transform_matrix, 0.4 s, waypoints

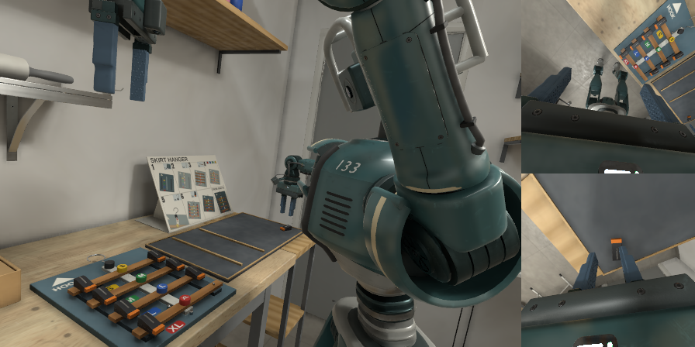R 56 -663 97, 0 1 -100, 65 -76 0, 35. L 467 113 454, 0 0 -100, 0 -100 0, 110. Base. Camera 317 542 425, -11 -98 -15, -99 9 13
right matrix: 0.758 0.652 0.000 0.056 0.652 -0.758 0.006 -0.663 0.004 -0.005 -1.000 0.097; gripper: 0.035
left matrix: 1.000 0.001 0.000 0.467 0.001 -1.000 -0.001 0.113 0.000 0.001 -1.000 0.454; gripper: 0.110
base: 0.000 0.000 0.000

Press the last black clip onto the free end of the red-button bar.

right matrix: 0.849 0.529 -0.007 0.033 0.529 -0.849 0.001 -0.698 -0.005 -0.005 -1.000 0.068
left matrix: 1.000 0.001 0.000 0.467 0.001 -1.000 -0.001 0.112 0.000 0.001 -1.000 0.454
